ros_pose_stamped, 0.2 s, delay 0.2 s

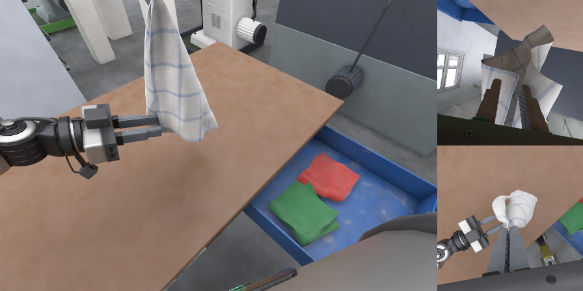R 441 -47 1262, 17 0 -99, -14 -99 -3, 2. L 430 9 1024, 10 -96 -24, 99 10 0, 26. Base. Head -19 52. Camera 111 -24 1331, 58 -20 -79, -32 -95 0
right_pose: {position: {x: 0.4412, y: -0.0467, z: 1.2622}, orientation: {x: -0.994, y: 0.072, z: -0.086, w: 0.007}}
right_gripper: {position: 0.0023}
left_pose: {position: {x: 0.4299, y: 0.0089, z: 1.0245}, orientation: {x: 0.528, y: 0.586, z: -0.412, w: 0.457}}
left_gripper: {position: 0.0260}
base: {forward: 0.0000, left: 0.0000, turn_left: 0.000}
head: {pan: -0.330, tilt: 0.909}

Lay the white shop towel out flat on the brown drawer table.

right_pose: {position: {x: 0.4413, y: -0.0467, z: 1.2622}, orientation: {x: -0.994, y: 0.072, z: -0.086, w: 0.007}}
right_gripper: {position: 0.0016}
left_pose: {position: {x: 0.4320, y: 0.0095, z: 1.0243}, orientation: {x: 0.526, y: 0.587, z: -0.411, w: 0.458}}
head: {pan: -0.329, tilt: 0.908}
